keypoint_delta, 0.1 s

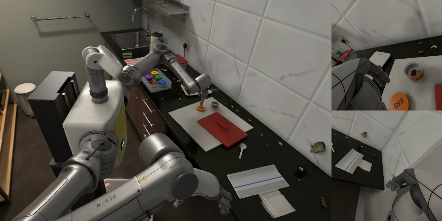R 111 540 297, 0 100 0, 100 0 0, 104, tips 9 -10 133, 25 112 135, 6 113 135, -11 113 131. L 273 776 1112, 0 100 2, -25 2 -97, 62, tips 12 -12 134, 26 -90 136, 7 -90 136, -11 -43 71. Base. Camera 855, 2 61 79, 100 -4 0

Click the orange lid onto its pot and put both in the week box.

R499500501t500500500i500500500 L499504500500500496502500504t500499500i500500500m500500500r500500500 B500500500
